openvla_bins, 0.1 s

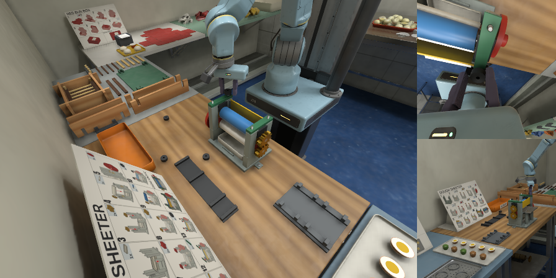R 54 -171 653, 9 71 70, -91 -23 35, 34. Base. Camera 539, -6 -71 -70

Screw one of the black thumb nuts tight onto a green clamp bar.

128 130 126 125 97 97 121 128 128 128
